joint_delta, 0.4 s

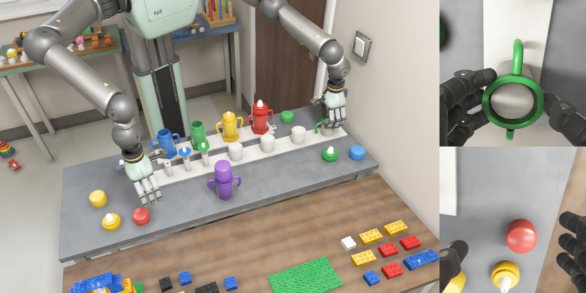R joints 96 52 -121 79 -65 9 126, 560 -424 119, -1 1 -100, 99 -14 -1, 90, tips 0 -54 145, 23 53 147, 0 54 147, -23 53 147. L joints 79 10 -126 17 -66 31 86, 692 311 72, -1 0 -100, -93 36 1, 53, tips 0 37 144, 23 -24 145, 0 -34 146, -23 -27 146. Torso joints 824. Base. Camera 1294 -617 933, -61 41 -68, 61 79 -7

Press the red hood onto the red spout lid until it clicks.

R425486492387565522436501t500499500i500500500m500500500r500500500 L500501504500498497498486t500453481i500522492m500534488r500528489 B500500500
